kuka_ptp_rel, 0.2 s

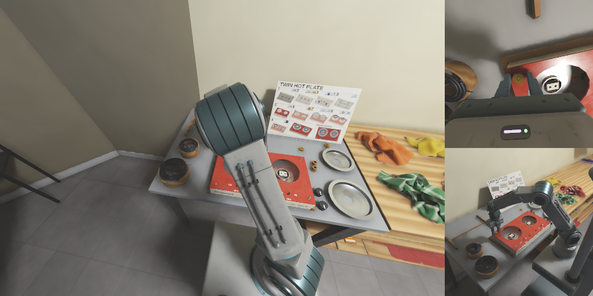R joints -60 32 -41 103 25 54 16, 493 241 78, 0 -1 -100, -14 -99 1, 35. Torso joints 424. Base. Camera 1 163 633, 65 11 -75, 17 -99 0

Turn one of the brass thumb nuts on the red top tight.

PTP_REL {A1 4.20, A2 -1.57, A3 5.75, A4 0.09, A5 -3.67, A6 -1.01, A7 -22.02}
